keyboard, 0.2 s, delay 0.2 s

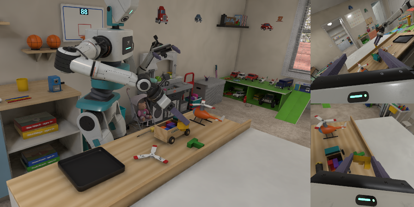R 148 409 951, 71 67 21, 29 0 -96, 70. L 104 201 1518, 32 11 -94, -91 33 -27, 128. Base. Camera 574, 2 34 94, 100 -6 0

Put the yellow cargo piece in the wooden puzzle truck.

R> a13 r1 w42 q10 x10
